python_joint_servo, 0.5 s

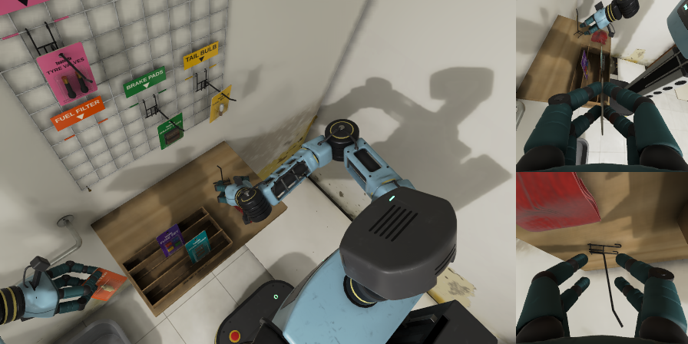R joints 76 27 -101 115 32 -95 23, 482 -80 862, 64 -20 -74, 33 95 2, 35, tips 19 -26 131, 19 25 131, -19 26 131, -19 -26 131. L joints 52 74 -36 79 131 -107 25, 425 362 1048, -13 -78 -61, -96 -6 28, 0, tips 19 6 130, 19 -6 130, -19 -6 130, -19 6 130. Torso joints 667. Base. Camera 148 285 1818, 29 -42 -86, -66 -73 14
right.servo_j([1.333, 0.469, -1.767, 2.012, 0.553, -1.655, 0.396])
right.gripper.move(0.035)
right.move_thumb(0.019, -0.026, 0.131)
right.move_index(0.019, 0.025, 0.131)
right.move_middle(-0.019, 0.026, 0.131)
right.move_ring(-0.019, -0.026, 0.131)
left.servo_j([0.907, 1.295, -0.633, 1.372, 2.290, -1.876, 0.439])
left.gripper.move(0.000)
left.move_thumb(0.019, 0.006, 0.130)
left.move_index(0.019, -0.006, 0.130)
left.move_middle(-0.019, -0.006, 0.130)
left.move_ring(-0.019, 0.006, 0.130)
torso.move(0.667)
base.move(0.000, 0.000, 0.000)

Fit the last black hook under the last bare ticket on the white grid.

right.servo_j([1.257, 0.790, -1.542, 2.162, 0.759, -1.363, 0.529])
right.move_index(0.019, 0.026, 0.131)
left.servo_j([0.906, 1.295, -0.634, 1.370, 2.289, -1.876, 0.437])
left.move_thumb(0.019, -0.007, 0.124)
left.move_index(0.019, 0.015, 0.118)
left.move_middle(-0.019, 0.017, 0.116)
left.move_ring(-0.019, -0.014, 0.119)
